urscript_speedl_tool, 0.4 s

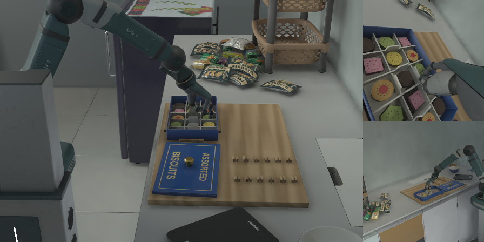R 38 729 1508, -15 99 -6, 92 16 37, 0, tips 33 78 95, 28 108 122, 5 41 64. Base. Camera 783, 0 44 90, 100 1 0

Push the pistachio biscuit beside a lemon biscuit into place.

speedl(in_tool([-0.004, 0.005, 0.001, 0.00, 0.00, 0.00]), a=5)
rq_move(255)
set_thumb([0.000, 0.000, 0.000])
set_index([0.003, 0.004, 0.000])
set_middle([0.000, 0.000, 0.000])
set_base([0.000, 0.000, 0.000])
